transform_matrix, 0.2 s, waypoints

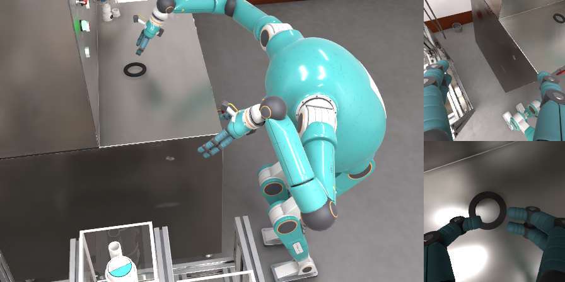R 583 -475 84, 52 -5 -85, -22 -97 -7, 32, tips 0 -25 130, 12 24 130, -12 24 130. L 395 260 263, 59 -44 -68, -52 -85 9, 126, tips 0 75 145, 12 -74 147, -12 -74 147. Camera 582 1418 1349, -11 -72 -69, -99 16 -1
right matrix: 0.826 -0.218 0.519 0.583 -0.224 -0.973 -0.053 -0.475 0.517 -0.073 -0.853 0.084; gripper: 0.032; thumb: 0.000 -0.025 0.130; index: 0.012 0.024 0.130; middle: -0.012 0.024 0.130
left matrix: 0.614 -0.524 0.590 0.395 -0.301 -0.846 -0.439 0.260 0.730 0.092 -0.678 0.263; gripper: 0.126; thumb: 0.000 0.075 0.145; index: 0.012 -0.074 0.147; middle: -0.012 -0.074 0.147

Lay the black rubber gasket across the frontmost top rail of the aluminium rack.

right matrix: 0.839 -0.261 0.476 0.593 -0.235 -0.965 -0.116 -0.487 0.490 -0.015 -0.872 0.062; index: 0.012 0.024 0.131; middle: -0.012 0.024 0.131
left matrix: 0.614 -0.525 0.590 0.395 -0.301 -0.846 -0.440 0.260 0.730 0.093 -0.677 0.263
